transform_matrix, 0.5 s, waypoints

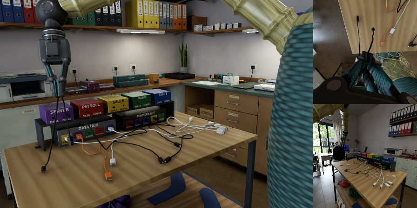R 743 155 285, -20 17 -97, -67 -74 1, 3. Base. Camera 132 565 398, 54 -81 -23, -84 -55 -2
matrix: 0.712 -0.674 -0.196 0.743 -0.652 -0.739 0.171 0.155 -0.260 0.006 -0.966 0.285; gripper: 0.003
base: 0.000 0.000 0.000

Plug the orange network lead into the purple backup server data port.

matrix: 0.734 -0.648 -0.203 0.732 -0.626 -0.762 0.165 0.170 -0.262 0.006 -0.965 0.227; gripper: 0.000
